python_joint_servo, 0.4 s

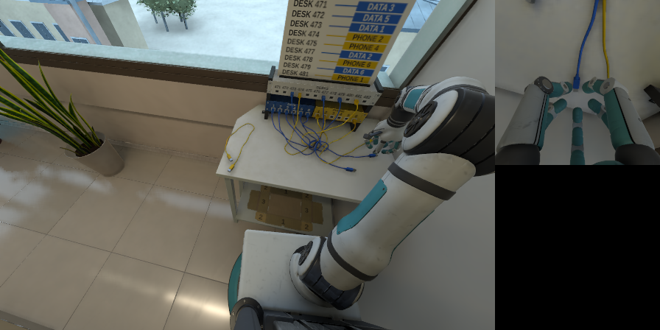R joints 31 24 91 -10 55 9, 562 -342 66, 8 -21 -98, 82 -55 18, 38, tips 0 -27 146, 25 -9 146, 15 22 146, -16 22 147, -26 -9 146. Torso joints 479. Base. Camera 15 192 616, 58 6 -81, 9 -100 0
arm.servo_j([0.541, 0.425, 1.594, -0.172, 0.954, 0.152])
arm.gripper.move(0.038)
arm.move_thumb(0.000, -0.027, 0.146)
arm.move_index(0.025, -0.009, 0.146)
arm.move_middle(0.015, 0.022, 0.146)
arm.move_ring(-0.016, 0.022, 0.147)
arm.move_little(-0.026, -0.009, 0.146)
torso.move(0.479)
base.move(0.000, 0.000, 0.000)

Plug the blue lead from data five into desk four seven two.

arm.servo_j([0.537, 0.443, 1.604, -0.184, 0.933, 0.204])
arm.move_little(-0.025, -0.009, 0.146)
